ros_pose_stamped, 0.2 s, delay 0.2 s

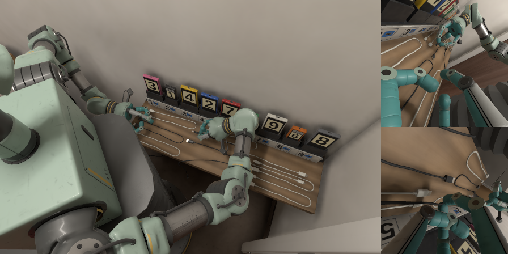R 429 101 851, -50 45 -74, -51 54 67, 13, tips 0 28 99, 8 1 141, -8 1 141. L 259 233 894, 71 -69 -16, 5 -18 98, 10, tips 0 -1 147, 16 -9 109, -17 -10 108. Base. Camera 236 -283 1705, 17 45 -88, 89 -44 -5
right_pose: {position: {x: 0.4286, y: 0.1009, z: 0.8515}, orientation: {x: 0.353, y: -0.863, z: -0.327, w: 0.155}}
right_gripper: {position: 0.0128}
right_thumb: {thumb_x: 0.0000, thumb_y: 0.0279, thumb_z: 0.0995}
right_index: {index_x: 0.0077, index_y: 0.0009, index_z: 0.1413}
right_middle: {middle_x: -0.0076, middle_y: 0.0006, middle_z: 0.1412}
left_pose: {position: {x: 0.2595, y: 0.2325, z: 0.8935}, orientation: {x: 0.714, y: 0.262, z: 0.280, w: 0.585}}
left_gripper: {position: 0.0097}
left_thumb: {thumb_x: 0.0000, thumb_y: -0.0005, thumb_z: 0.1466}
left_index: {index_x: 0.0164, index_y: -0.0094, index_z: 0.1085}
left_middle: {middle_x: -0.0166, middle_y: -0.0096, middle_z: 0.1081}
base: {forward: 0.0000, left: 0.0000, turn_left: 0.000}

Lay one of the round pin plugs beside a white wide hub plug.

right_pose: {position: {x: 0.4218, y: 0.1091, z: 0.8385}, orientation: {x: 0.354, y: -0.861, z: -0.332, w: 0.153}}
right_gripper: {position: 0.0000}
right_thumb: {thumb_x: 0.0000, thumb_y: 0.0274, thumb_z: 0.1002}
right_index: {index_x: -0.0022, index_y: -0.0003, index_z: 0.1363}
right_middle: {middle_x: 0.0025, middle_y: 0.0005, middle_z: 0.1362}
left_pose: {position: {x: 0.2595, y: 0.2324, z: 0.8936}, orientation: {x: 0.714, y: 0.262, z: 0.280, w: 0.585}}
left_gripper: {position: 0.0095}
left_thumb: {thumb_x: 0.0000, thumb_y: -0.0002, thumb_z: 0.1463}
left_index: {index_x: 0.0165, index_y: -0.0098, index_z: 0.1089}
left_middle: {middle_x: -0.0169, middle_y: -0.0100, middle_z: 0.1084}
base: {forward: -0.0003, left: -0.0001, turn_left: 0.000}
